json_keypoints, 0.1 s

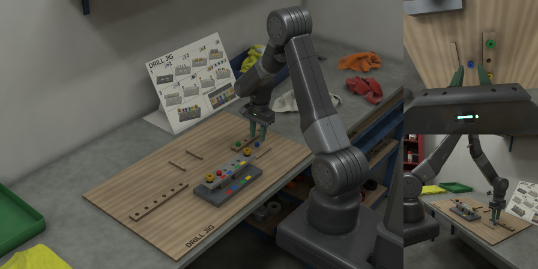R 508 -225 66, 1 0 -100, 100 1 1, 33. Base. Camera -458 1136 1163, 56 -62 -55, -74 -68 0
{"arm": {"points": [506.8, -224.2, 185.6, 481.2, -225.0, 65.4, 533.9, -224.6, 65.7]}, "base": [0.0, 0.0, 0.000]}

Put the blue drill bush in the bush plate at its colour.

{"arm": {"points": [506.1, -224.8, 176.9, 480.5, -225.4, 56.8, 533.1, -225.0, 57.1]}, "base": [0.0, 0.1, 0.000]}
